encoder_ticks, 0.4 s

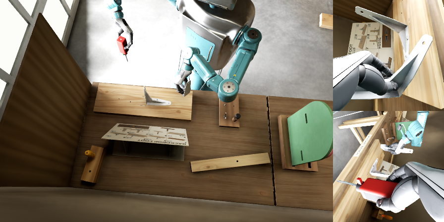R joints 66 92 -50 119 128 -50 -98, 450 -310 262, 68 14 -72, -18 98 1, 36, tips 16 19 124, 22 70 125, 5 71 125. L joints 94 18 -98 130 46 -115 83, 406 98 140, 11 47 -88, -98 22 0, 6, tips 16 -34 125, 23 -53 126, 4 -56 126. Torso joints 290. Base. Camera 894 349 1294, -26 -20 -94, -62 78 1
2794,3095,1482,3406,3502,1480,929,36,16,19,124,22,70,125,5,71,125,3121,2258,935,3525,2568,743,2991,6,16,-34,125,23,-53,126,4,-56,126,290,0,0,2048

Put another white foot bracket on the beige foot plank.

2795,3095,1482,3404,3503,1479,928,21,19,53,113,20,48,118,5,60,121,3121,2257,935,3524,2568,743,2990,0,19,-57,116,20,-34,116,4,-50,123,290,6,-82,2098
